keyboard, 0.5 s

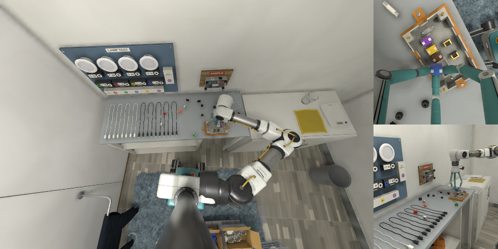R 217 963 373, 1 100 0, -86 1 -51, 12, tips 0 -16 199, 17 10 199, -2 1 199. Base. Camera 1041, 0 94 34, 100 0 0

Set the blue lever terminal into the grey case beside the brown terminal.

> a10 f28 s9 q20 x12
